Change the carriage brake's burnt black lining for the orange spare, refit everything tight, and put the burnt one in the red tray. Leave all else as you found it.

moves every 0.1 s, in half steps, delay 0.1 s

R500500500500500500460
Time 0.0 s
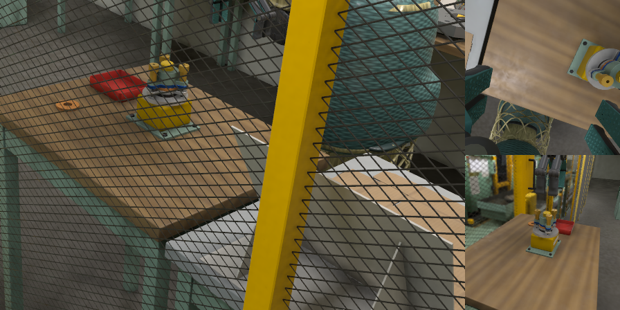C529 R515617609500600500423500564112e541524721

R482508506500502500460
R454520514500504500460
R427532524500504500460
R412538529500504500467
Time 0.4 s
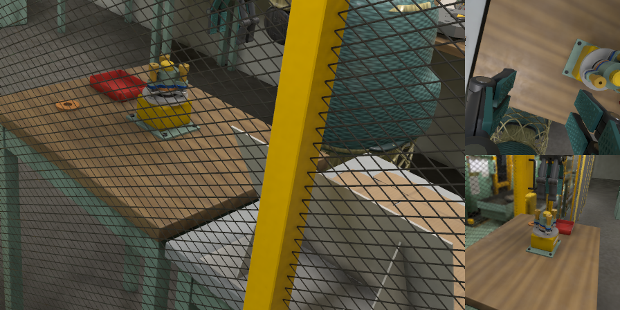C529 R506621612500600500424500565060e536525722

R408542533499504502500
R406540532499504502500
R406540532499504502500
R408540528500506500500
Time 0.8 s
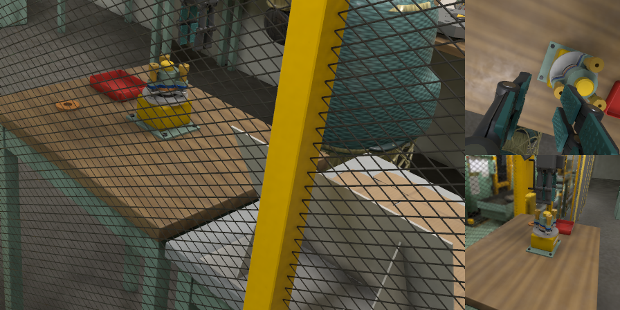C529 R486630619500600500426500568039e525527724

R419536526
R438528521501504503500e463512503
R464516513501504503500e479506504
R487504506e495502501
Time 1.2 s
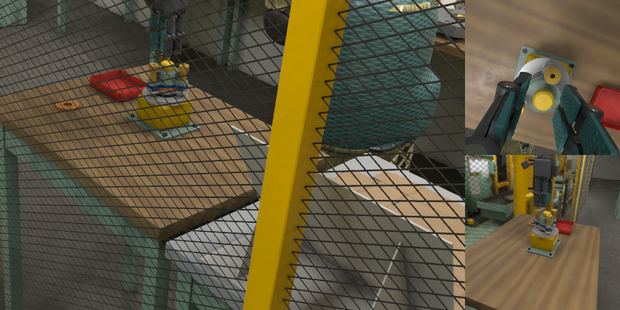C529 R473636624500600500429500570039e517530724

Re503500499
hold
hold
R500502500
R504504500
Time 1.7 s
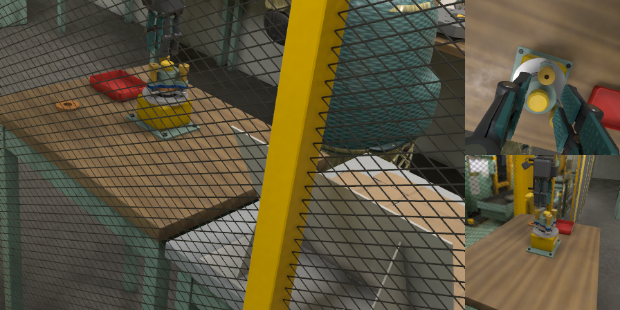C529 R472636624500600500429500570039e517530724

R506506501
hold
R502512501
R502528501
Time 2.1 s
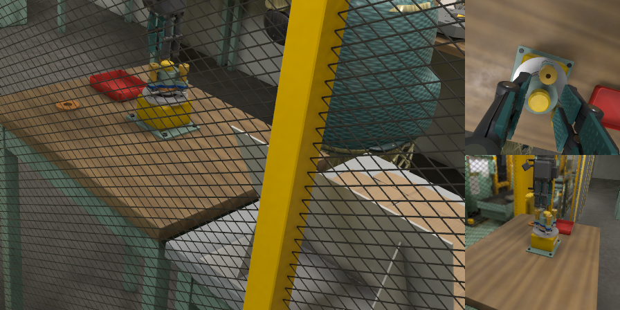C529 R473637624500600500429500570039e517530724

R500538500
R500536500
R500528500
R502518501
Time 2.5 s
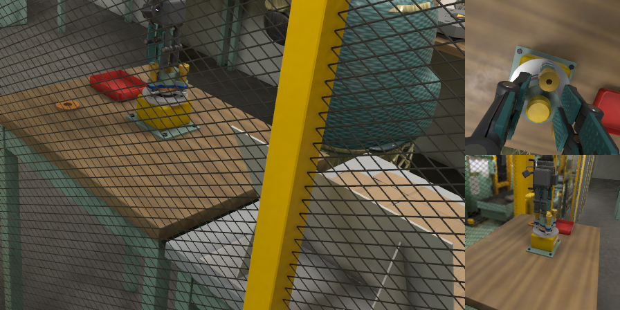C529 R473645624500600500429500570039e516531721

R501510498
hold
R500500500
R502498501500500500462
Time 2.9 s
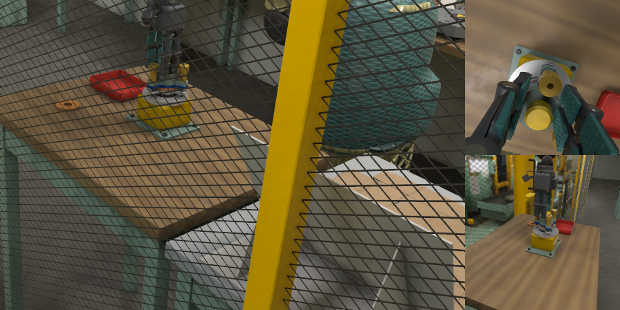C529 R473647624500600500429500570039e516531721

hold
R500500500
hold
hold
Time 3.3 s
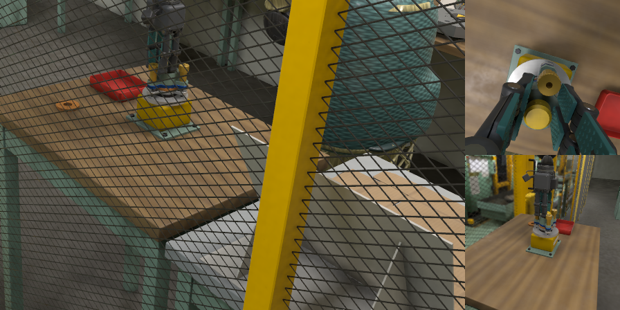C529 R473647624500600501429499570031e516531721

hold
R501488498
R502474497
R508456491
R515454479
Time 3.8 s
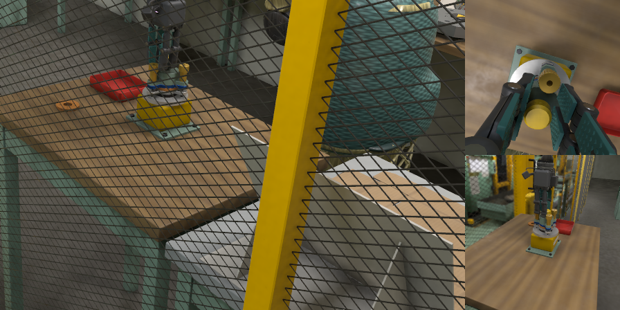C529 R474642623500600500429500570031e517530722

R534466452
R550486425
R560506408
R561522411
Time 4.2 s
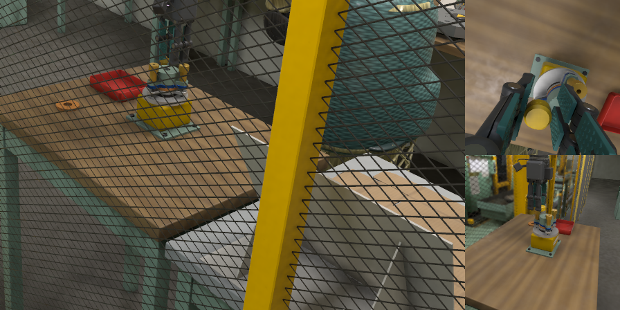C529 R483638609500600501429499570031e523532711

R551552428
R539580444e496530437
R527598456e488534439
R522604464
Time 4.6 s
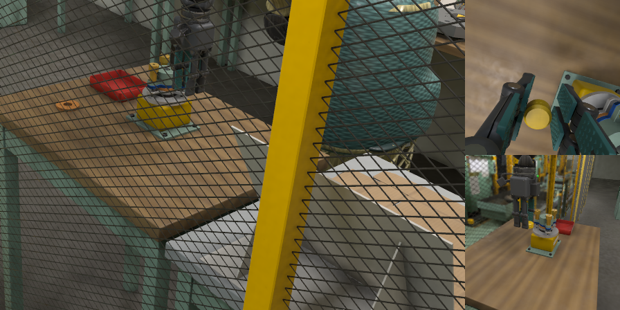C529 R492653596500600501429499570031e524538697

R520608470
R518608474
R512600484
R505586491
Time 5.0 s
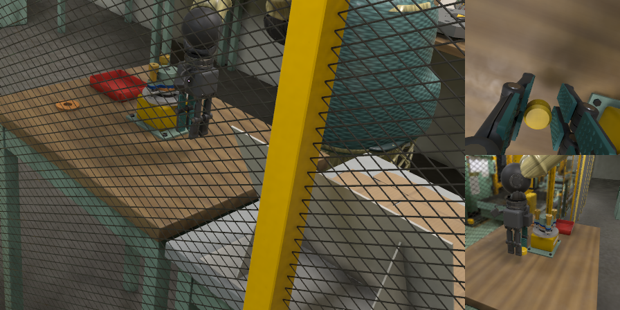C529 R496675590500600501429499570031e523547683

R501558498
R500532500
R502512501
hold
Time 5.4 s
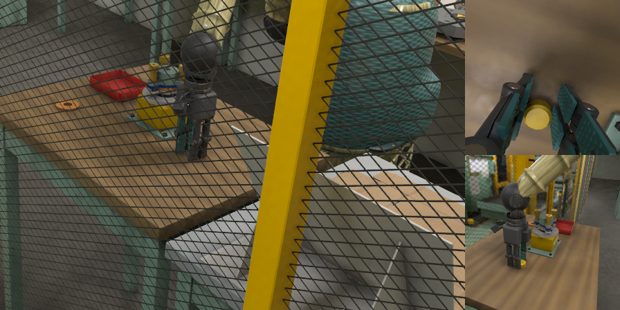C529 R496683590500600501429500570031e522550679

R500504500
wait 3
R500502500498500499514
R500502500498500499511
R500500500
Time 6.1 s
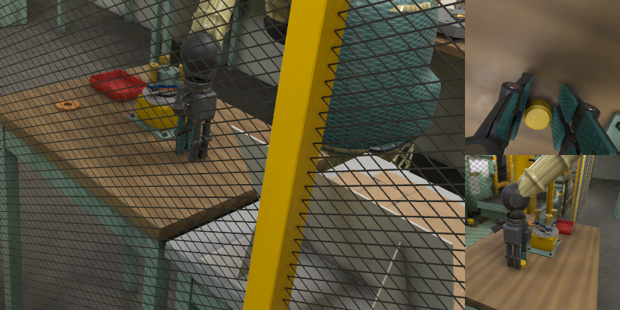C529 R496684590501600500429500570043e521550680

hold
hold
hold
R500494500
R500474500500508500500
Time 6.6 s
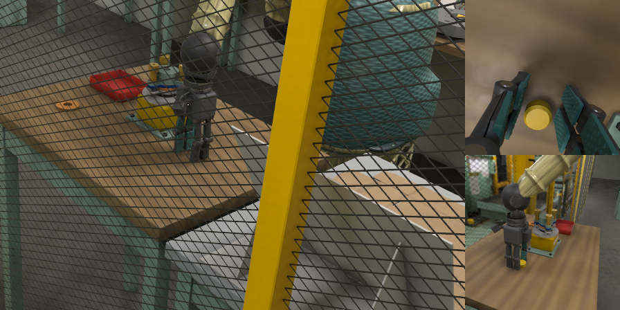C529 R496683590500600500429500570042e521550680

R499450502500522500500
R495424509500550500500
R488404516500574500492
R481396524500586500500
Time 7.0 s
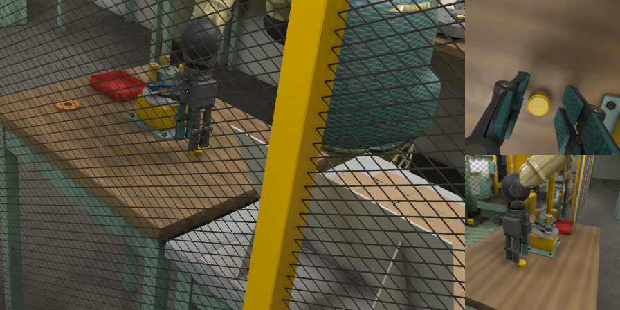C529 R495671591500600500450500587042e531543685

R475396529500588500500e563464531
R471398532501586498500e536468541
R467402536501586498500e529472541
R457418548503586499500e516474543
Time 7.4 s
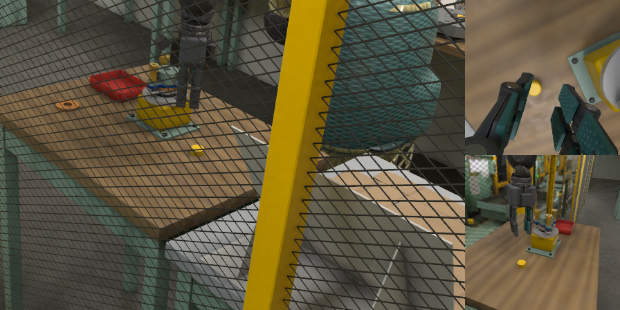C529 R489648597500600499513501599034e542536693

R444438562502588501500e518478536
R431466575500588500500
R429488579500588500500e524492510
R442514565501586498500e504496505
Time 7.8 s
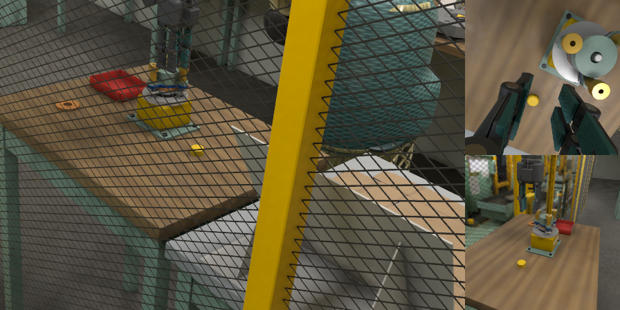C529 R477637611500600499571500570034e546532699

R458532547500578500500e502504489
R477540526502548501500e505510480
R493532508502516501500
R502520501502502501500
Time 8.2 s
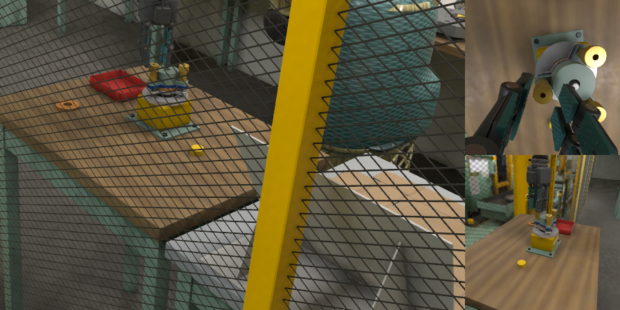C529 R469643620500600500595500532034e545533697

R500508500
hold
hold
hold
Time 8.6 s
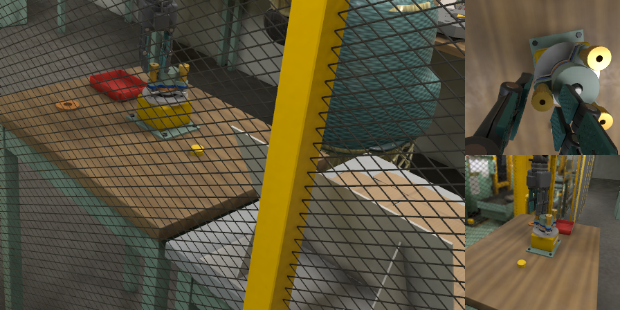C529 R469645620500600500595500531034e546534696

hold
R500498500500496500466
R500498500500484500500
R499500502500446500500
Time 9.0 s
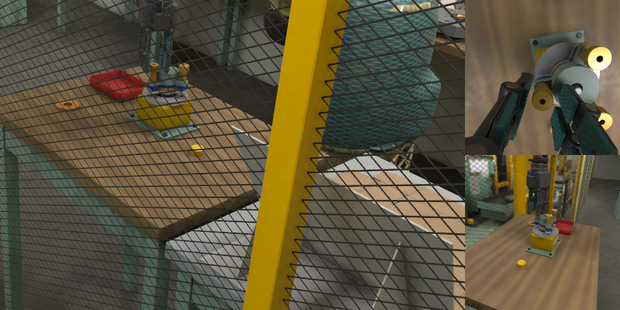C529 R469645620500600500593500536023e545533697

R499500502500404500500
R500500500500384500500e408488566
R500500500500378500500
R500500500500382500500
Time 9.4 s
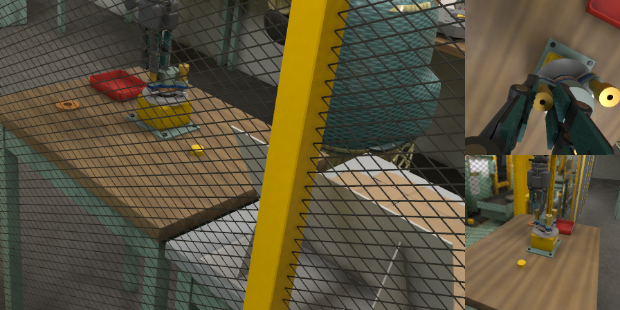C529 R469645620499600500539500592021e528531709

R500500500501382498500e397512562
R501500498501382498500
R499498497499380497500
R501498498499380497500
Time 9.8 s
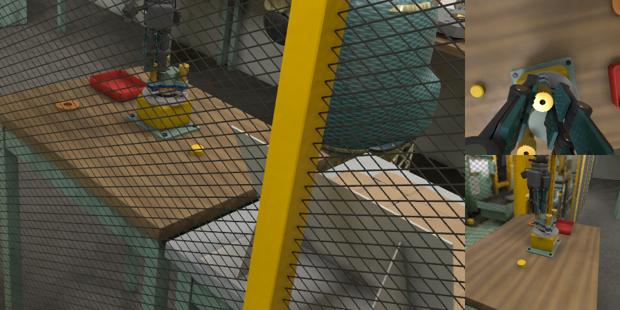C529 R469645620499600501453499588021e508534721

R501498498499380497500e400538549
R501498498498380499500
R501498498499380497500e405548541
R501498498499382497500
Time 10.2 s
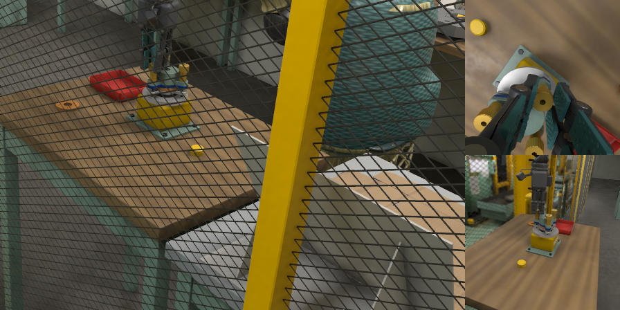C529 R469645620499600501402499519021e488543730

R501498498499380497500e416556531
R501498498499382497500
R501498498501380498500
R501498498500382500500e436556517
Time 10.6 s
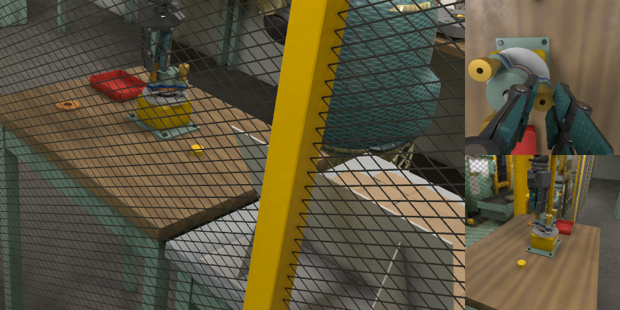C529 R469645620499600500424500435021e473554735

R501498498500384500500
R503498499499386497500
R503498499501388498500e452552510
R503498499501388498500
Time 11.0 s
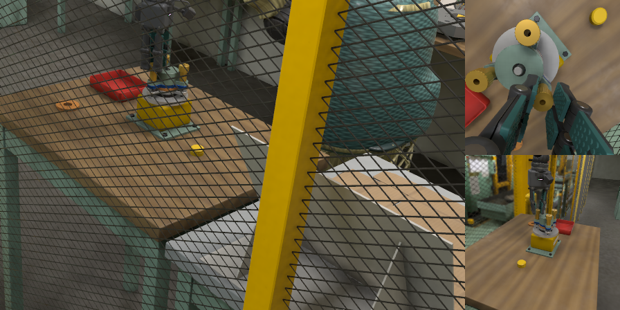C529 R469645620499600500499500400021e462565738

R503498499501388498500
R502498501500390500500e465546504
R502498501500392500500
R502498501500412500500
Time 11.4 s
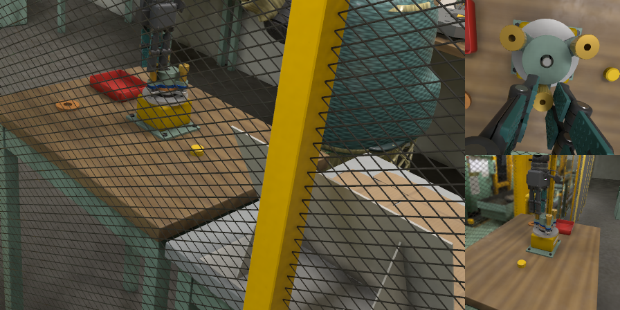C529 R469645620499600500573500431021e454574738

R502498501500454500500
hold
hold
R502498501501546498514e507488500
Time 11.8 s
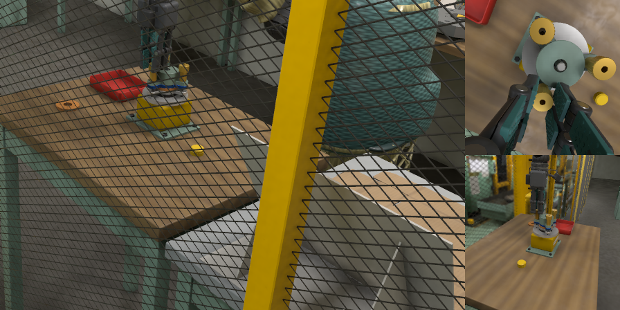C529 R469645620500600500585500448021e453576738

R502498501501590498510
R502498501500610500500
R503500499500610500500e533458499
R501500498500610500500
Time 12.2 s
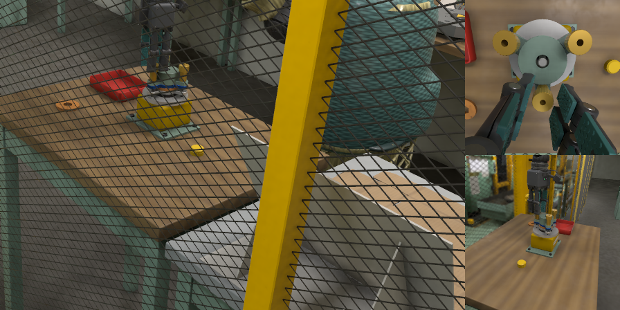C529 R469645620500600500528500404031e459568738

R500500500500612500500e537456497
R502498501500614500500
R502498501500614500500
R501498498500616500500e551450489
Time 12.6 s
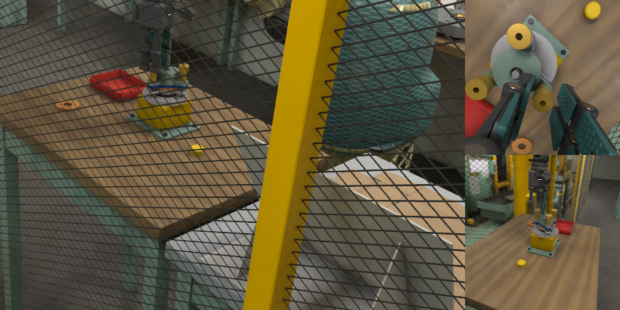C529 R469645620500600500447500415031e468558736

R501498498500618500500
R500500500500620500500
R500498500499618502500e568450480
R503498499500618500500
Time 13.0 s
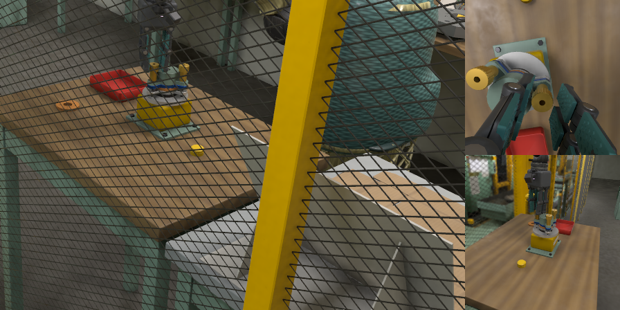C529 R469645620500600500401500488031e481547733

R500500500500620500500
R500500500500620500500e585454465
R503498499500620500500
R500498500500618500500e589464458
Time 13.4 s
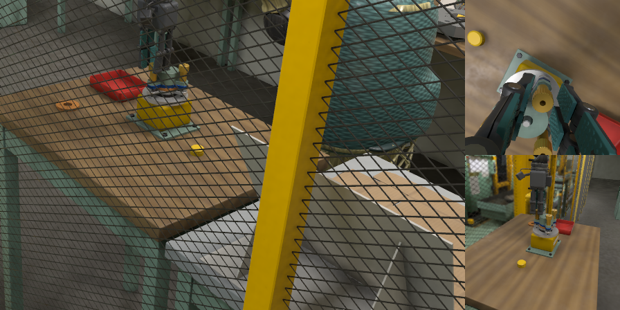C529 R469645620500600500429500570031e499537725

R501498498500618500500
R501500498500618500500e591474450
R501500498500618500500
R500500500500620500500
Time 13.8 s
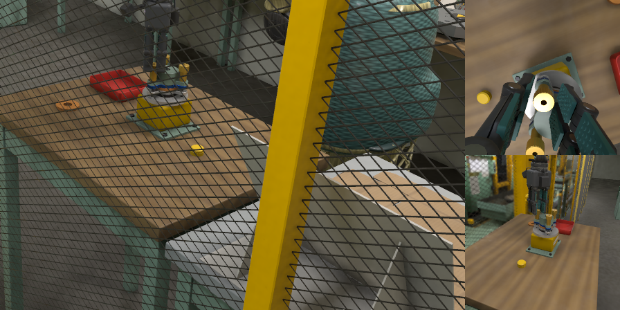C529 R469645620501600500509500600031e519532714

R500500500500620500500e595496440
R503498499500618500500
R500500500500618500500
R500500500500572500469
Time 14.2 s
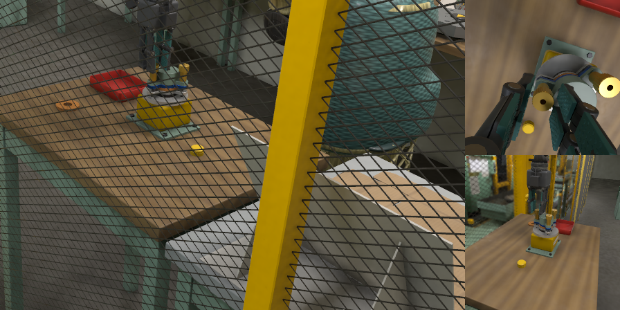C529 R469645620500600500584500555031e539532701

R503500499502480501500e483496513
R498500503502408501500
R498500503500382500500
R496500502500378500500
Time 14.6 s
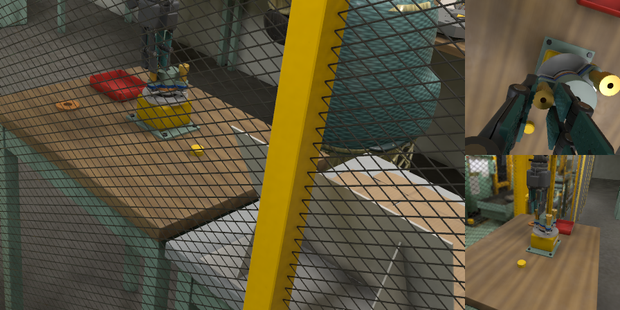C529 R469645620500600500552500585023e530531708

R497500501500378500500e396508563
R496500500500376500500
R496500500500376500500
R495500497500378500500e394532555
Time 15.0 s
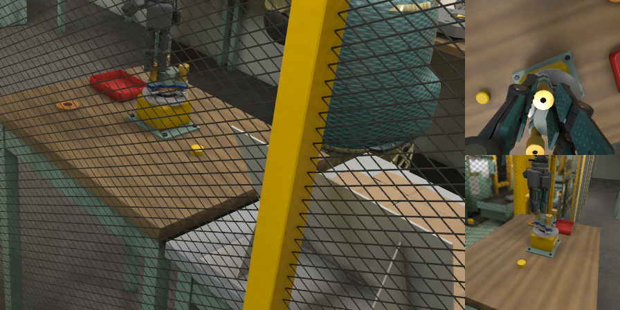C529 R470645620500600501466499594023e510533720

R495500497498378499500
R496500495498378499500
R496500495498378499500
R499500495498378499500e410552537
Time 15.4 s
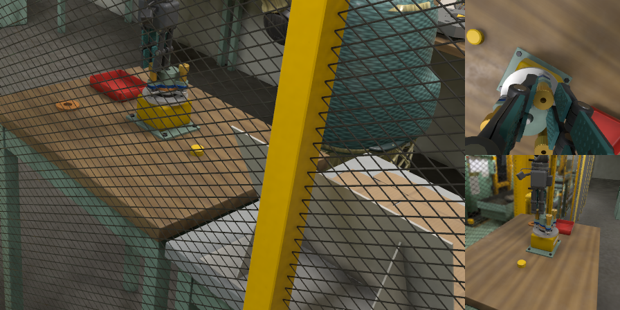C529 R469645621500600501406499534023e491541729

R499500495498376499500
R499500495498378499500
R501500494498376499500e422558525
R503500495498378499500
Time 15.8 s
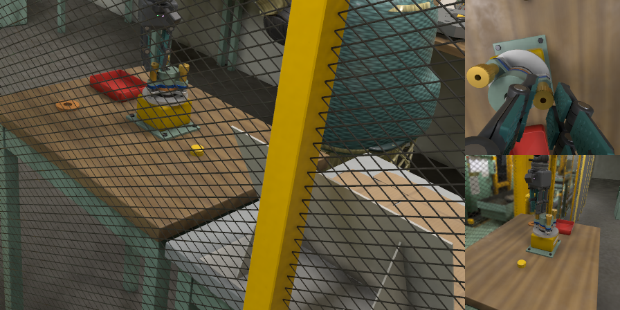C529 R469645620499600501415500447023e474552735

R503500495498382496500
R505500496499382497500e442558514
R505500496498382499500
R505500499498384499500
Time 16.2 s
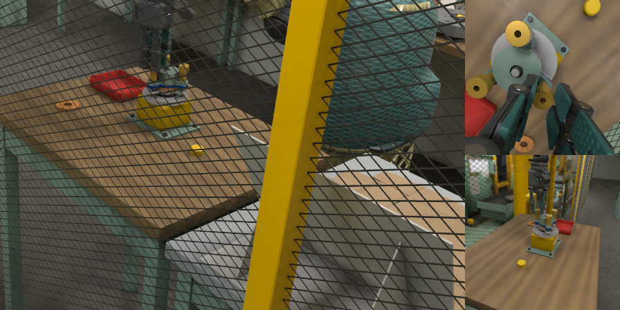C529 R468645620499600501486500401023e463563737

R505500499499388497500e456552506
R505500499501388498500
R504502500501386498500
R506502501498392499500e466546503
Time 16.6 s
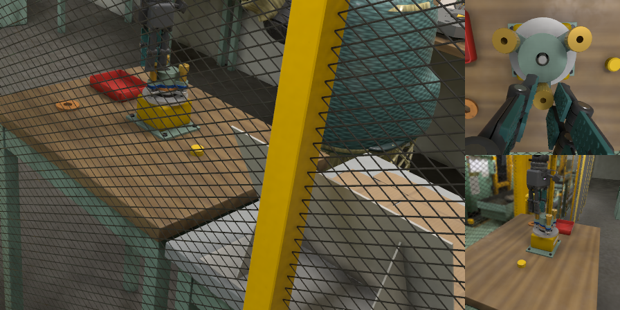C529 R468645619499600500563501423023e456573738

R505502503498426499500
R503502502501468498500
hold
hold
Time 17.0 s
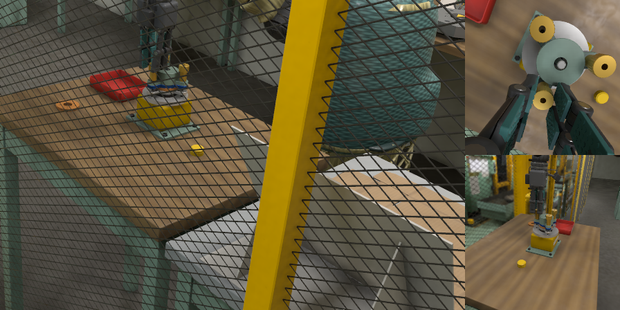C529 R469645619500600500585500447023e453577738

R502500501500500500500
hold
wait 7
R502500501500544500514
R502500504501588498508
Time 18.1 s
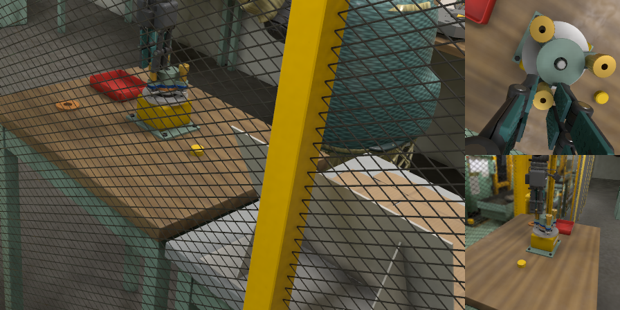C529 R469645619500600500578500437029e454575738

R503498502500608500500e527462502
R502498501500608500500
R500500500500610500500
R501498498500612500500e540454496
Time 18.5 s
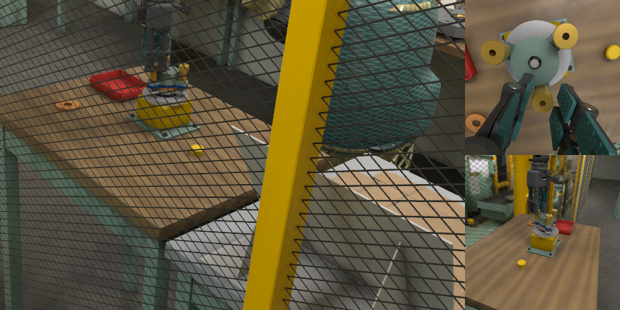C529 R469645620500600500508500400031e461566738

R501498498500612500500
R500498500500614500500e545452492
R500498500499614502500
R502498501499616502500
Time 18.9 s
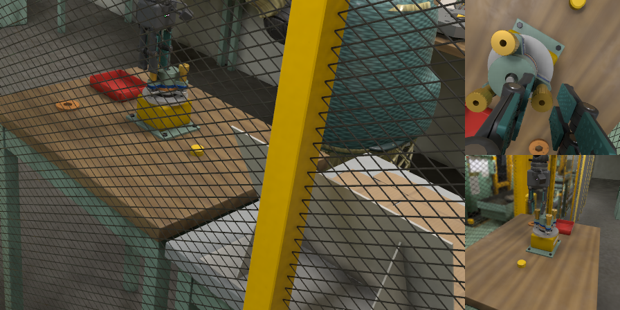C529 R469645620500600500430500428031e470556736

R503498499500620500500e561450484
R501498498500620500500
R498500499500620500500
R502498501500620500500e578452472
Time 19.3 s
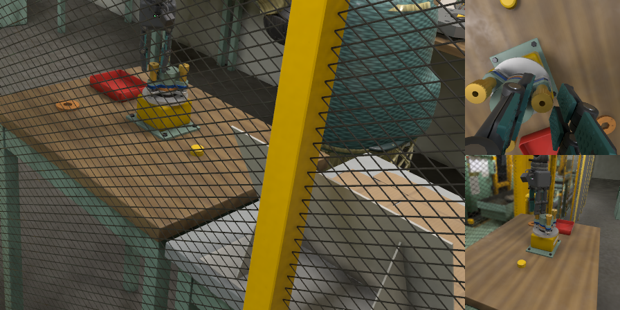C529 R469645620500600500400500510031e485545731

R503498499500620500500
R500500500500618500500
R500500500500618500500e588462460
R503498499500618500500
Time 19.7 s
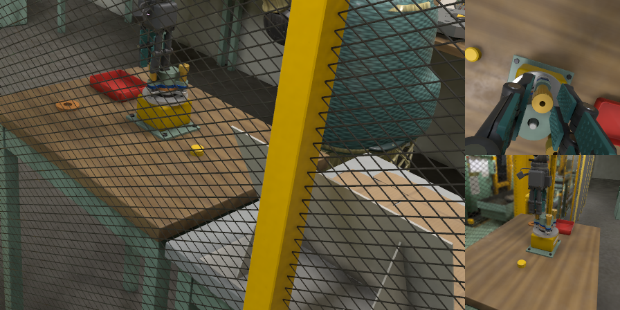C529 R469645620500600500446500584031e503536723

R500500500500618500500
R500500500500620500500e595480448
R501500498500620500500
R500498500500620500500e594494442
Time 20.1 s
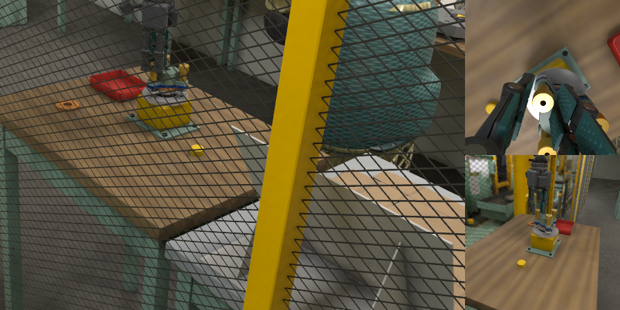C529 R469645620501600500532500595031e524531711

R500498500500618500500
R502500501500618500500
R501500498500574500469
R501500498502480501500e484498511
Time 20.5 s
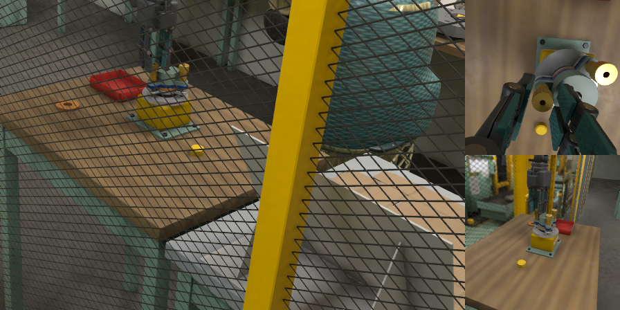C529 R469644620500600500589500546029e541532700

R499500502502408501500
R498502503500382500500
R496500502500378500500e397500569
R496500500500378500500
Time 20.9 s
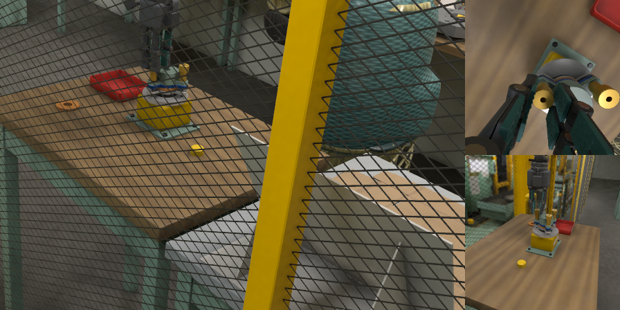C529 R470644620500600501533500594023e525531711

R496500500500376500500
R494500499500378500500e395524558
R495500497498378499500
R495500497498378499500
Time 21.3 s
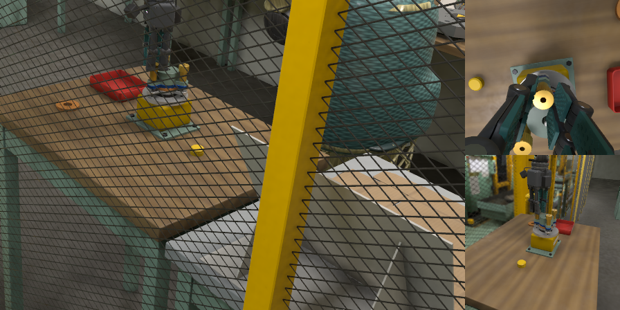C529 R469645620500600501446499584023e504535723

R496500495498378499500
R496500495498378499500e405548541
R497500493498378499500
R499500495497376498500
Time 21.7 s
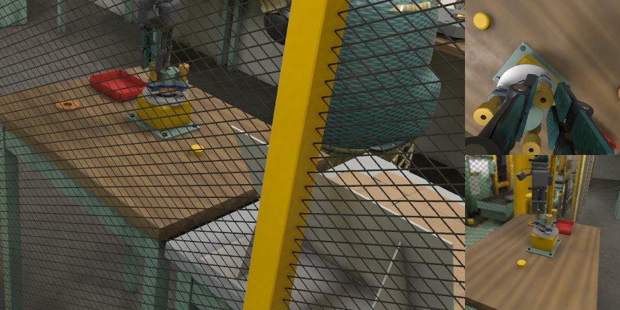C529 R469645621500600502401500511023e486544731

R499500495497378498500e419558530
R501500494498376499500
R500500496498378499500e431558521
R501500498497380501500
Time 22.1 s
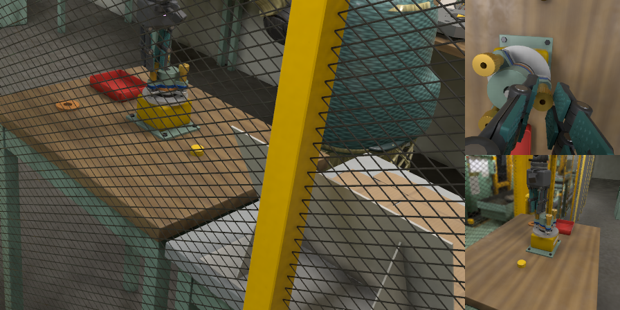C529 R469645620500600501429501429021e471556735

R501500498497382501500e444556515
R501500498498384499500
R501500498498386499500
R501500498498388499500e458550507
